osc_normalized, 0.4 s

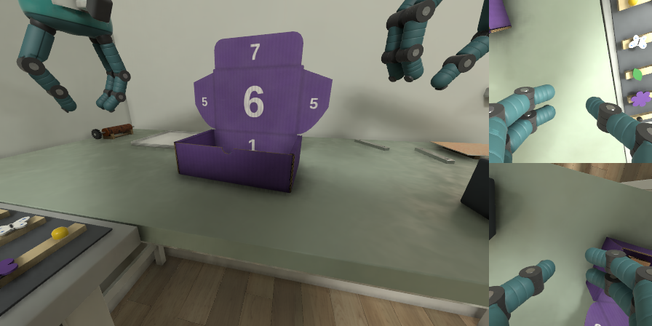R 476 -103 986, 2 20 -98, -32 93 19, 30, tips 0 -24 145, 12 22 146, -12 23 147. L 404 346 951, 3 16 -99, -96 27 2, 30, tips 0 24 146, 12 -24 146, -12 -23 147. Base. Head 17 21. Camera 186 27 961, 90 27 -35, 29 -96 0

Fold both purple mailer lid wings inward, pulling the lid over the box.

[0.076, 0.043, 0.053, 0.016, -0.054, 0.212, 0.53, 0.000, 0.000, 0.000, 0.000, 0.000, 0.000, 0.000, 0.000, 0.000, 0.055, 0.037, 0.078, -0.030, 0.015, -0.444, 0.52, 0.000, 0.000, 0.000, 0.000, 0.000, 0.000, 0.000, 0.000, 0.000, 0.000, 0.000, 0.000, 0.000, 0.000]
